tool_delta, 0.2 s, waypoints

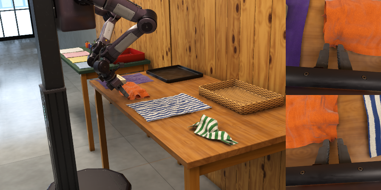R -127 552 1763, 52 82 22, 37 1 -93, 16. L -195 552 1947, 53 82 22, 37 1 -93, 16. Base. Camera 588, -2 30 95, 100 6 0

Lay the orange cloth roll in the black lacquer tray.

R516513485500490500504 L514506483507491487523 B500500500
